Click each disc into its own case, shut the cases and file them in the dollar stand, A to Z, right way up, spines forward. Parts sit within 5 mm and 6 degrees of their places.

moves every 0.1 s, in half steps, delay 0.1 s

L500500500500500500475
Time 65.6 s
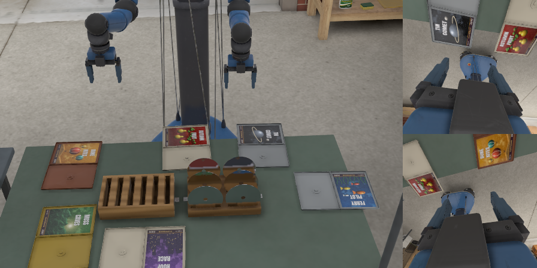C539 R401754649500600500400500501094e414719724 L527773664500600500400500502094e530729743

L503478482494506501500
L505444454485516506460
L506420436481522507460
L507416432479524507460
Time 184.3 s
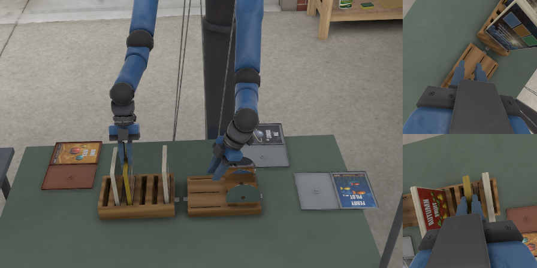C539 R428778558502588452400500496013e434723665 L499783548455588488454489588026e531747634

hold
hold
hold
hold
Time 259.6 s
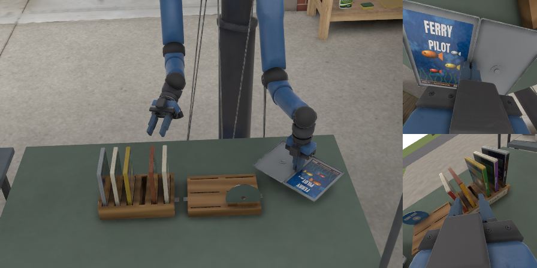C539 R448778598471533410408518536040e460768727 L574810585500600500430500571005e561763662

R459552585473494490500 L429498534502536499500
R459548581477492489503 L433498533503534501500
R468534561483494493500 L447498526501526502500
R481522538490494495500 L467498515501518502500
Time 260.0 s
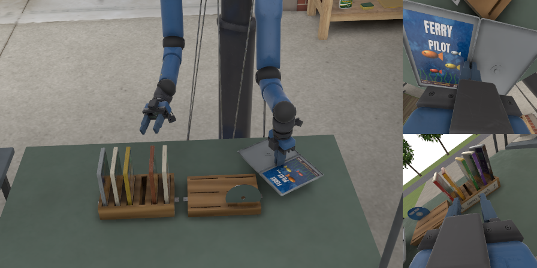C539 R440789616477518404409530528047e459770749 L559810592500600501451499587005e555766670

R484516528492496496500 L476500510501514502500
R484516528492496496500 L477500512500512500500
R487518530494496496500 L475498513500512500500
R482520535492496494504 L469498514500516500500
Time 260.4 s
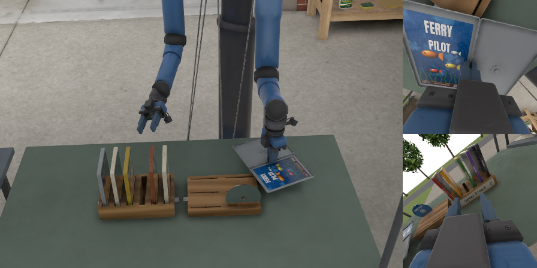C539 R436793622481512403409535522047e460769756 L553810595500600501461499592005e554767673

R470536556485494492500 L451498523500526500500
R462550571479492488505 L436496529500534500500
R461558574480488485500 L431496533501536502500
R463560567484484484500 L430498531501538502500
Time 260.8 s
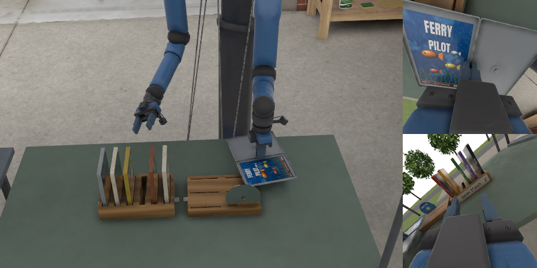C539 R430802635487502401411544513052e464768761 L542809600500600501481499598005e552768677

R468558561489478480500 L430498529501538502500
R472554556495472478500 L429498528500538500500
R479548551501470479500 L432498529500538500500
R487540549506468479500 L432500531503536501500
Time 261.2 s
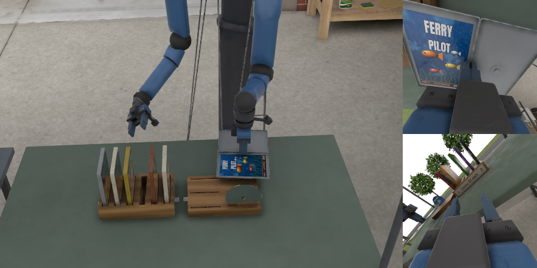C539 R423815649504497400418557495052e466769754 L526809607500600501510499599005e550768681

R497532543508466479500 L432500531501536502500
R506526538508466480500 L432500529501538502500
R515520533509466482500 L432500531501538502500
R523514526509466482500 L432502531501536502500
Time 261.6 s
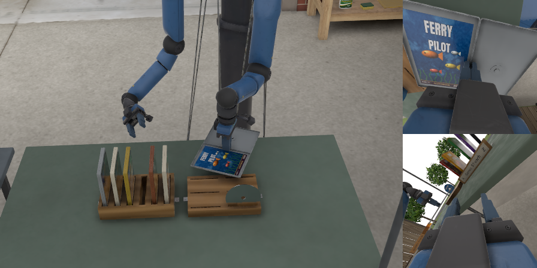C539 R423822659528499404431570479052e459770746 L511809614500600501538499592005e547769682

R533508518509466482500 L433502528500536500500
R533504512508470487500 L433502528500538500500
R519502506504482492500 L433502528501538502500
L433502528501536502500
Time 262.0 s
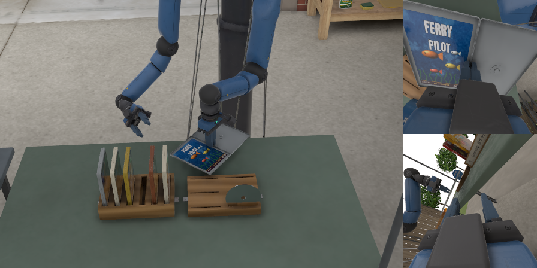C539 R429824663549500413446579470052e452770743 L496810620501600501563499578005e544768682

L436502529501536502500
L435504528501538502500
L435506526501538502500
L436508523500538500500
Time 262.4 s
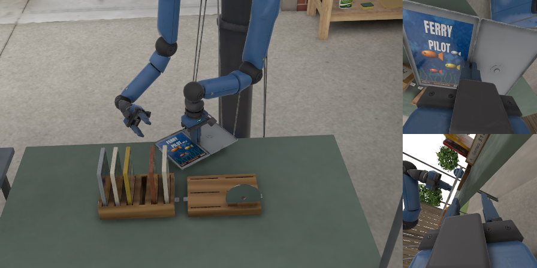C539 R429824663550500413447579469052e451769742 L482811626500600501582499557005e539767681

L439508520498538501500
L442512517499536503500
L446516516501536502500
L451520516500538500500
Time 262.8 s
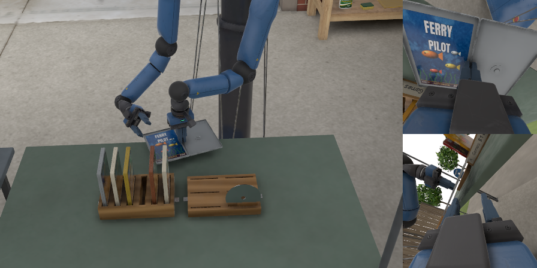C539 R429824663550500413447579469052e451769742 L468814631500600501595500531005e532766679

L458526514500538500500
L467532509501532502500
L483540506501520502500
L494538502498508501517
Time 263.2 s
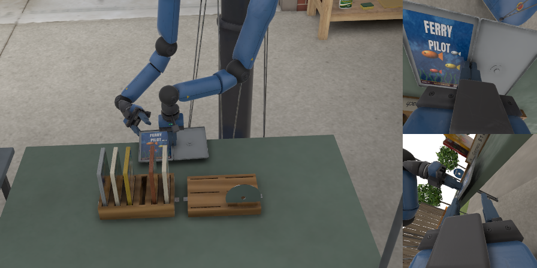C539 R429824663550500413447579469052e451769742 L460820633500600501600500506005e526764677

L501520502
L501504502500500500500
hold
hold
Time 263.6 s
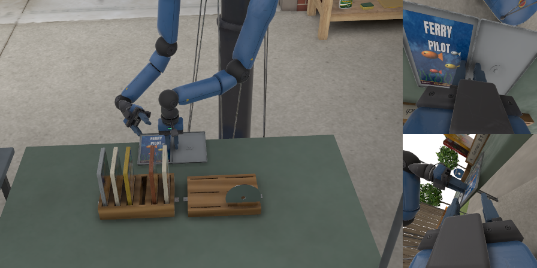C539 R429824663550500413447579469052e451769742 L460824633500600500600500504022e526764677

hold
L501488497501498502500
L506456487503490503500
L517434475506480504500
L531438458508472506500
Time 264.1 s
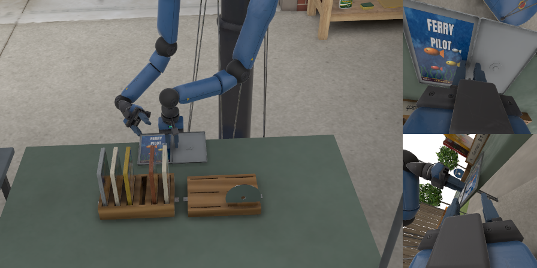C539 R429824663550500413447579469052e451769742 L460820632499600501600501507022e527764677

L543452444511466507500
L551460431511464509500
L558466426511466509503
L562470425511466507500
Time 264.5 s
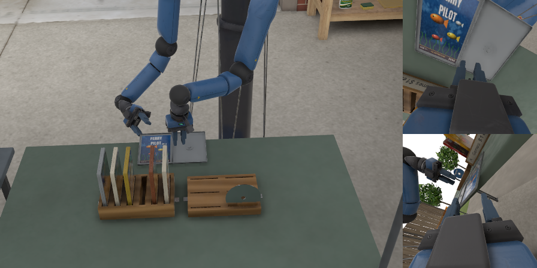C539 R429824663550500413447579469052e451769742 L469808621492599508595505531022e529763672

L565470422509464508500
L567472421509466508500
L567474423509466508504
L569474422507466508500
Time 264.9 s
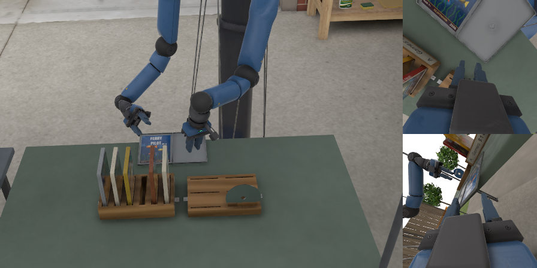C539 R429824663550500413447579469052e451769742 L483802603483598512583508555025e534761663

L571476422507466508500
L572476424507468508500
L572474426507468508500
L572474426507466508500
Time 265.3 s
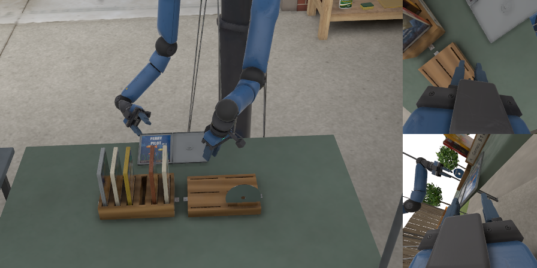C539 R429824663550500413447579469052e451769742 L498796586473596512566509575026e539758653

L572474426507466508503
L575476427507464508500
L575478427507464508500
L572482430508464510500
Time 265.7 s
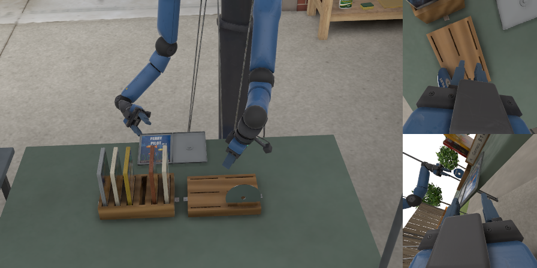C539 R429824663550500413447579469052e451769742 L515791570464593510543508590026e547752642

L567486434508464510503
L560494438507464508500
L547504445507466508500
L529518455508466510500
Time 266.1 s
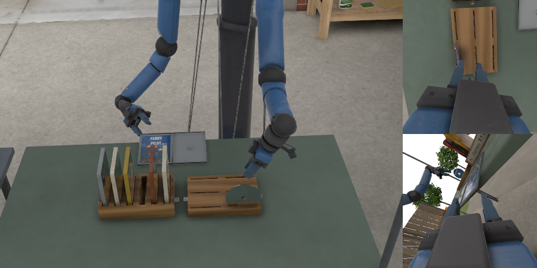C539 R429824663550500413447579469052e451769742 L529788555455589504517504599029e555744632

L512530467505470509500
L492538482501484504500
L482538496
L485522501
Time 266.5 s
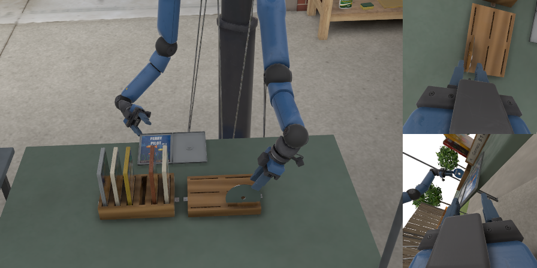C539 R429824662550500413447579469052e451769742 L533794548449586498497500600029e558740628

hold
hold
hold
hold
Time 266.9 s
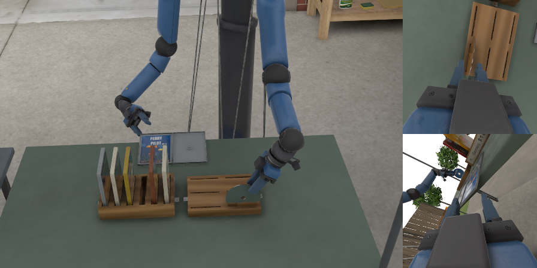C539 R429824663550500413447579469052e451769742 L531797548450586498497500600029e557740628

L500500500500500500471
hold
hold
hold
hold
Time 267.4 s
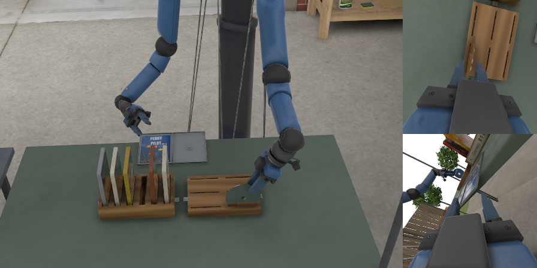C539 R429824662550500413447579469052e451769742 L531797547450586498497500600029e557740628

hold
hold
hold
L499490503
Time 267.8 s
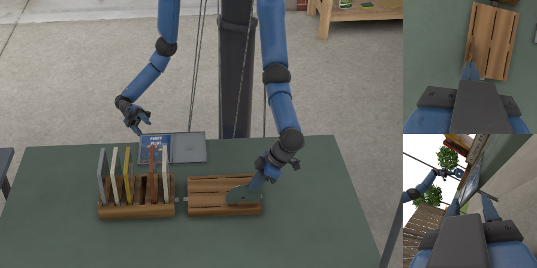C539 R429824663550500413447579469052e451769742 L531797547450586498497500600000e557740628

L499462503496500499500
L499440504492498501500
L497440511484494501500
L490450522485490505500
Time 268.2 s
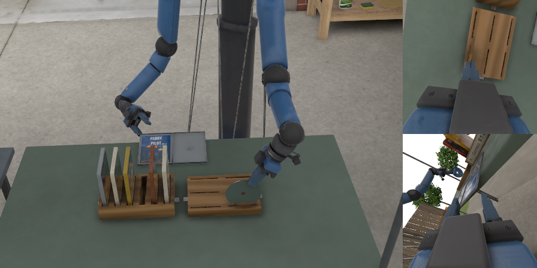C539 R429824662550500413447579469052e451769742 L531790548450586495496504600000e557743631

L480466534497480511500
L471482541511472515500
L463494548516470518500
L458500552518470517500
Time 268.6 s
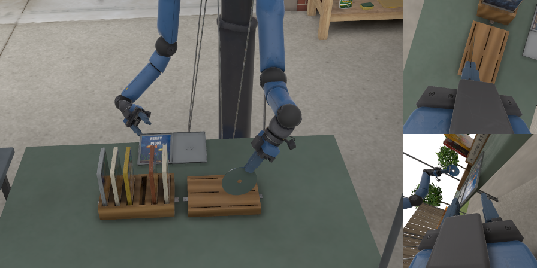C539 R429824663550500413447579469052e451769742 L527782555446583485481506598000e556752641

L455506555518470517500
L454508557518470517500
L456510559518470517500
L454510559516470518500
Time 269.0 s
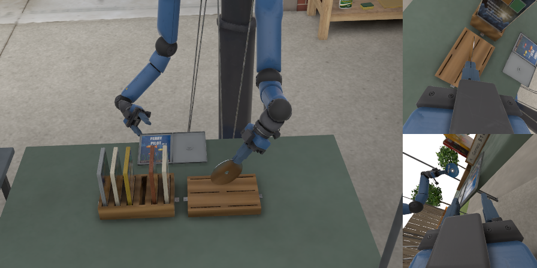C539 R429824662550500413447579469052e451769742 L517783566440578482459489591000e553760654

L454512559516470518500
L455512561518472517500
L455514563518472517500
L457514562518470517500
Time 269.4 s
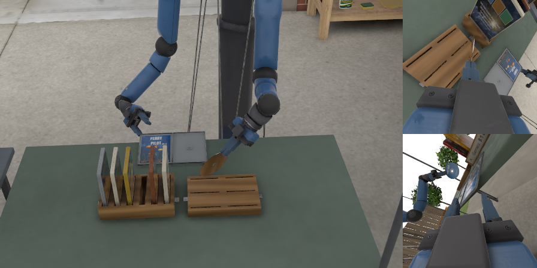C539 R429824663550500413447579469052e451769742 L507786580435572478442472577000e552766669

L458516564518470517500
L461516566518472517500
L462516565520472517500
L464516564520472517500
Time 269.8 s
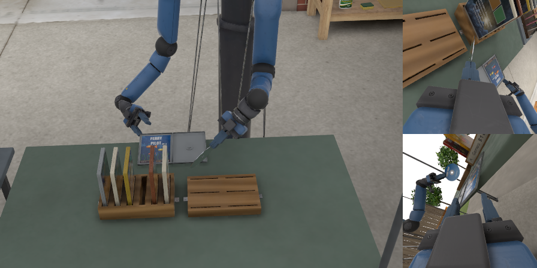C539 R429824663550500413447579469052e451769742 L498789594431567472432454557000e552769687

L465518566518472517500
L467516566519472519500
L471516566521472518500
L476518567521472518500
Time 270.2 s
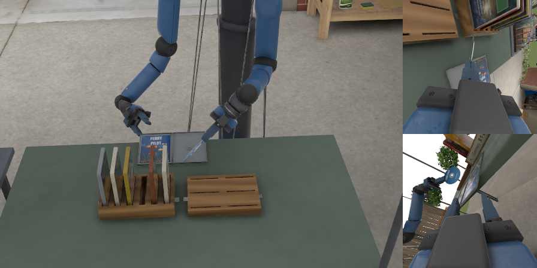C539 R429824663550500413447579469052e451769742 L490793608430563466429438534000e556770703

L478518566519472519500
L481518563519474519500
L485520562520476521500
L490522558522476522500
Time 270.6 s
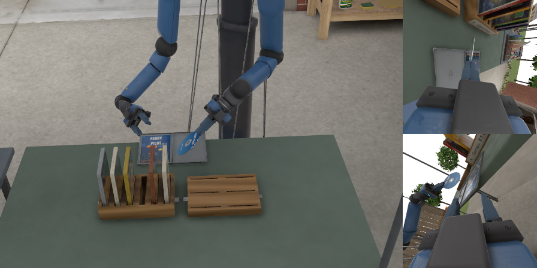C539 R429824663550500413447579469052e451769742 L485797623429558461434425508000e565767716

L495526554522476522500
L497530549520476523500
L500536540520478523500
L501532529517482520500
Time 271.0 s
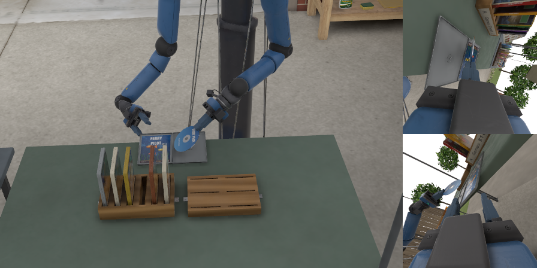C539 R429824663550500413447579469052e451769742 L483803635427553456448416484000e575763723

L501518515510490511500
hold
L500500500500500500500
hold
